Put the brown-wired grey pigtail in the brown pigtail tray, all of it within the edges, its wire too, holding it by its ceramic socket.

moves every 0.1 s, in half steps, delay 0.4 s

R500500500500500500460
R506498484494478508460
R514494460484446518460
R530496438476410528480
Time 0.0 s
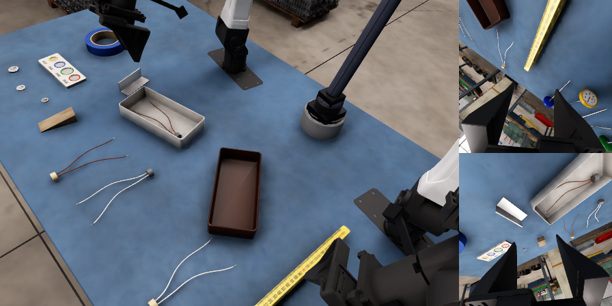C549 R451616420475590465545479413075 L540618288444582490568539438075

R548502418470384534500
R560514410470370534500
R564530410474366530500
R570536412478366528500
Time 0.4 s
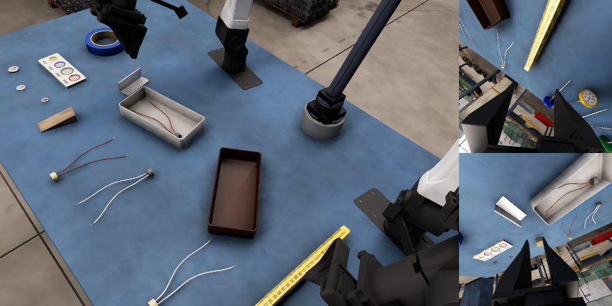C549 R451616419477590462553479418025 L540618288444582490568539438075

R576532418482366526500
R574528418482368528500
R570524416482368532500
R568524420484374532500
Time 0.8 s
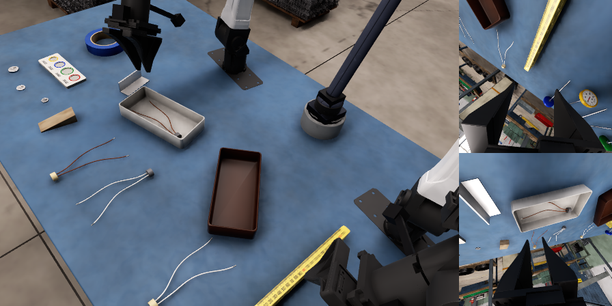C549 R461619408494583445590480461025 L540618288444582490568539438075

R566528424486382532500
R552528434490400528500
R538526446494422524500
R522520460496446518500
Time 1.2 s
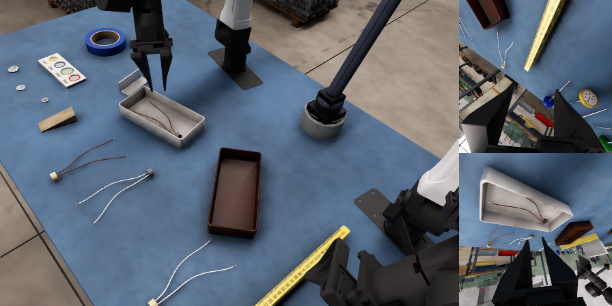C549 R471622396518580443598493521025 L540618288444582490568539438075

R512512474498466512500
R502506484
hold
R492500490
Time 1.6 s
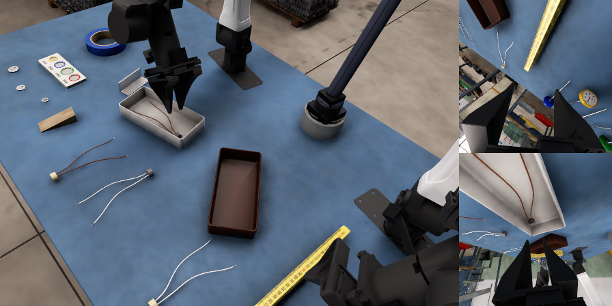C549 R480627387534581452578504562025 L540618288444582490568539438075

hold
hold
R484520476500502502500
R478540464498508498500
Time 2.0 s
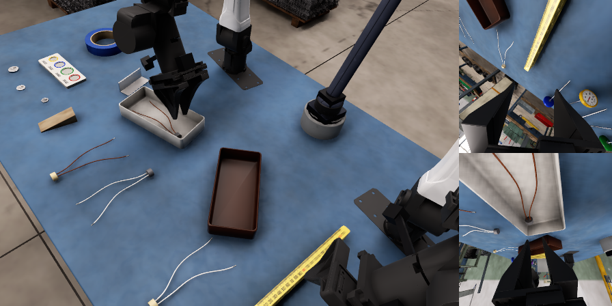C549 R482629386536581455572507569025 L540618288444582490568539438075

R480564464500510498500
R488578470502508498500
R500574484504506498500
R510568498506502496500
R510552502
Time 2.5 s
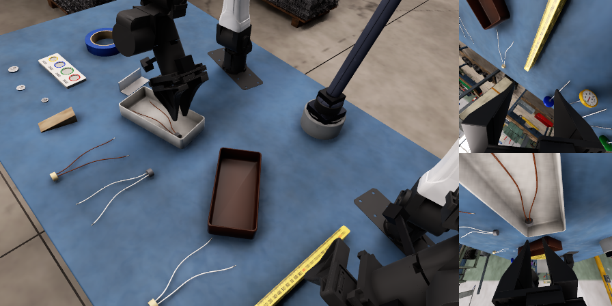C549 R482630385537582455572505569025 L540618288444582490568539438075

R506536502504502500500
R504526500504502500500
R504522500
R502522502
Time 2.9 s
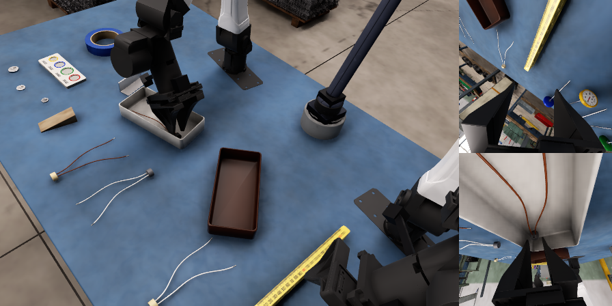C549 R481639383538582456574503568025 L540618288444582490568539438075

hold
hold
R502520504504502500475
hold
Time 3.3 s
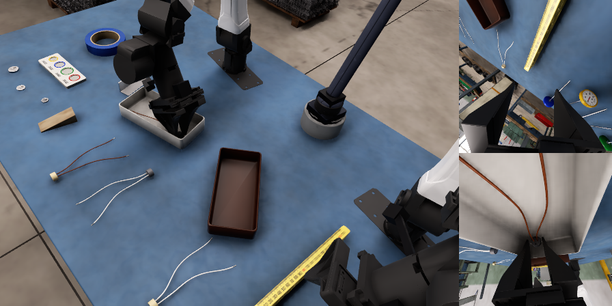C549 R482642383538582456574502568025 L540618288444582490568539438075

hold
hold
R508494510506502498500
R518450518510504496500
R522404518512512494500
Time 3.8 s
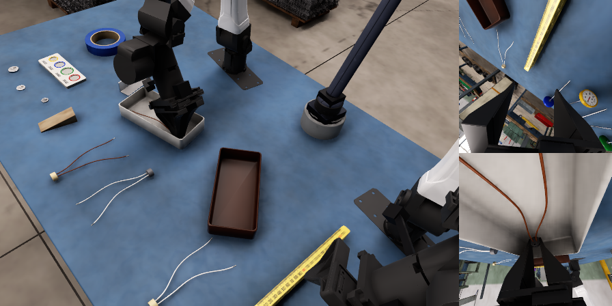C549 R482642383538582456574502567016 L540618288444582490568539438075

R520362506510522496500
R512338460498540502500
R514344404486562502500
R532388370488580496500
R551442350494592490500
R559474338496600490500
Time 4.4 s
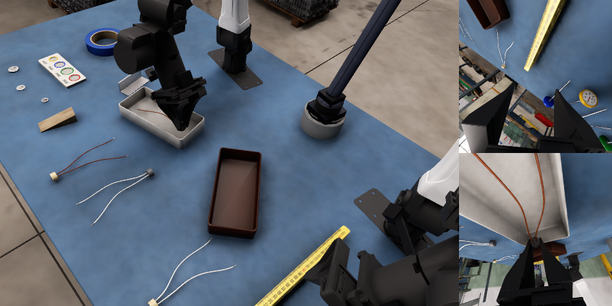C549 R483632383537582456576499565017 L540618288444582490568539438075

R561496332498602490500
R561510340502600492500
R562516356508594496500
R560516372508580498500
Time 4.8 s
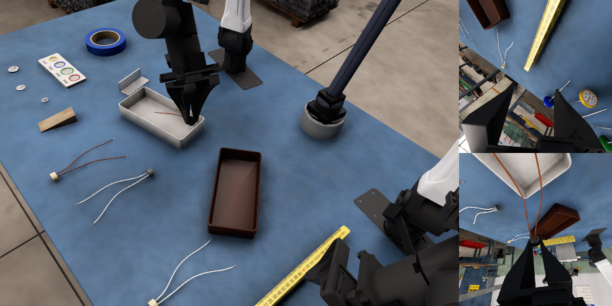C549 R491616367525580445590502543016 L540618288444582490568539438075

R556520386508562500500
R544524412508546500500
R532526438
R520526464510520500500
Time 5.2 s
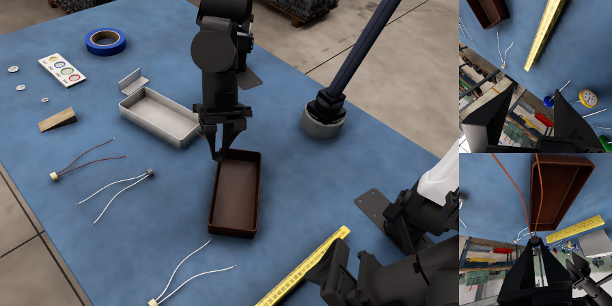C549 R504618346507582443600497508016 L540618288444582490568539438075

R510520484
R502514492
R500512496
hold
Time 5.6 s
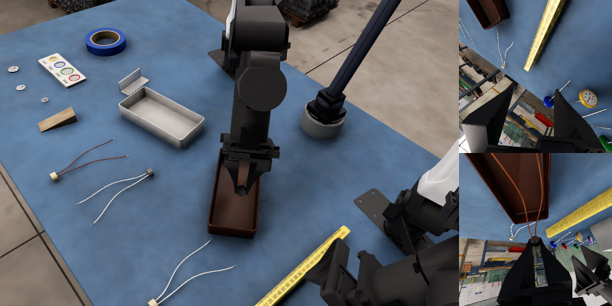C549 R513619330497581442599496490016 L540618288444582490568539438075

R502514500506504502500
hold
hold
R488534494516496500500
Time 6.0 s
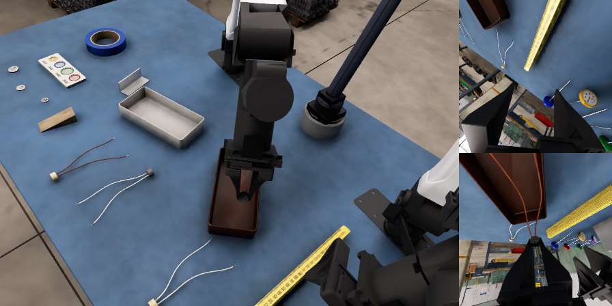C549 R513619329496582443599496487016 L540618288444582490568539438075

R476558486522492498500
R474590476518492498500
R480616480510494498500
R488622500508496498500
R498612506506496498500
R504594506504494498500
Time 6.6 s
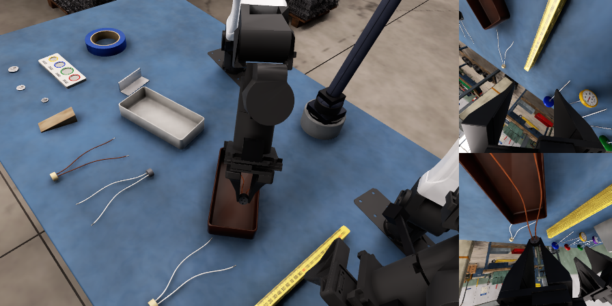C549 R512620327496583444599496487016 L540618288444582490568539438075

R504572502502494498500
R504554500502496498500
R504542500
R502536500502496498500
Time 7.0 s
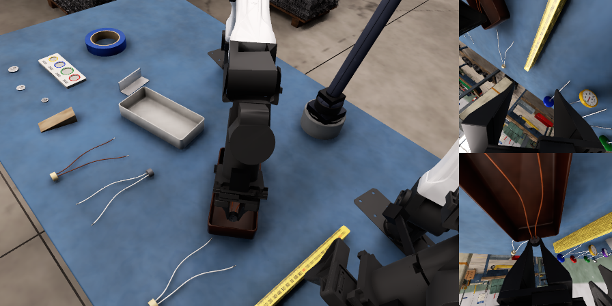C549 R510634327496586450599497487016 L540618288444582490568539438075

hold
R502534502
hold
R504532502504496498519
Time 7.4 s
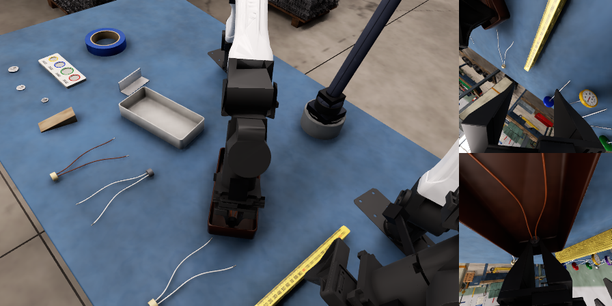C549 R510640328496587451599497488016 L540618288444582490568539438075

hold
hold
hold
R504522504
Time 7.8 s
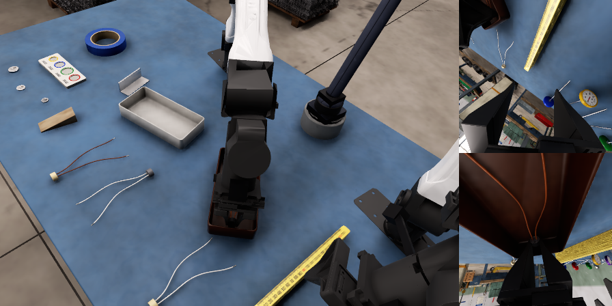C549 R510640328496587450599497488016 L540618288444582490568539438075

R506476512
R510428524502498498500
R512406554504500500500
R514388580504502500500
R516374604498504500500
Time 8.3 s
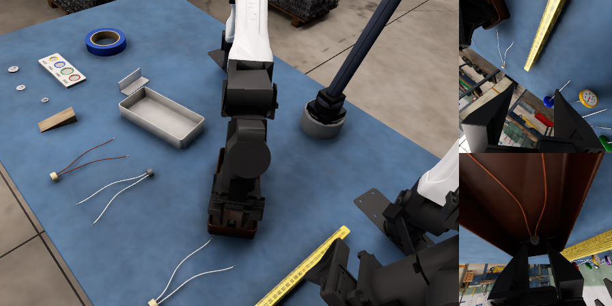C549 R510640328496587451599497488035 L540618288444582490568539438075

R518386626498504502500
R518416636
R514442626506504502500
R508468594
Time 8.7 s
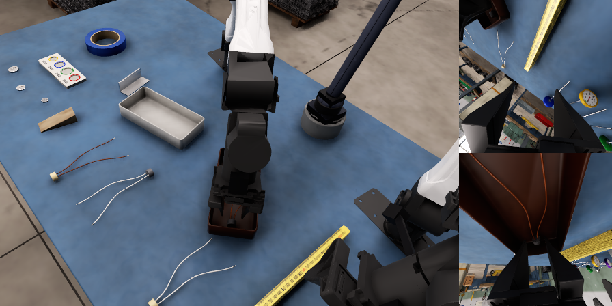C549 R510636332496588454599498488035 L540618288444582490568539438075

R504484564
hold
R500500526
hold
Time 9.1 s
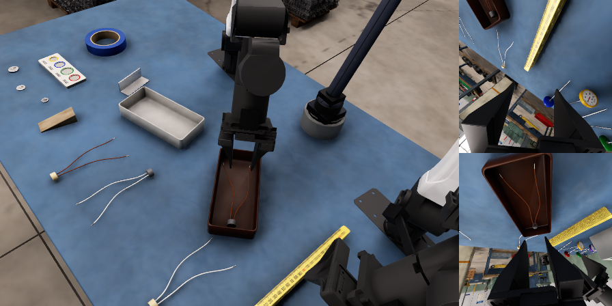C549 R513619347497586449599497488035 L540618288444582490568539438075

hold
hold
hold
hold
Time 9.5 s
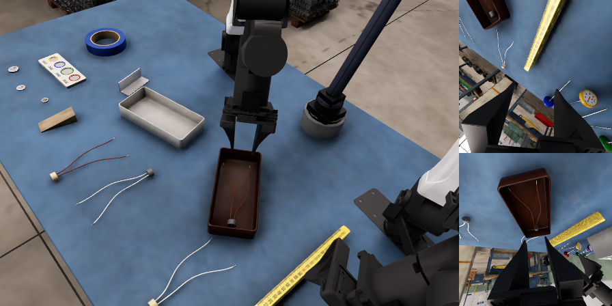C549 R513617353496587450599497488035 L540618288444582490568539438075

hold
hold
hold
hold
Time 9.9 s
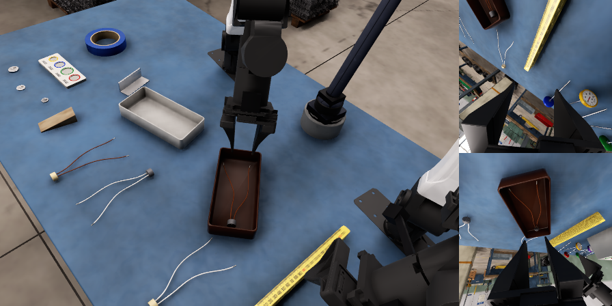C549 R513617353496587450599497488035 L540618288444582490568539438075

hold
hold
hold
hold
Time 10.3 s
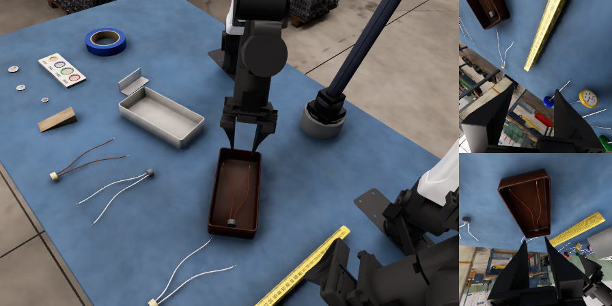C549 R513617353496587450599497488035 L540618288444582490568539438075

done
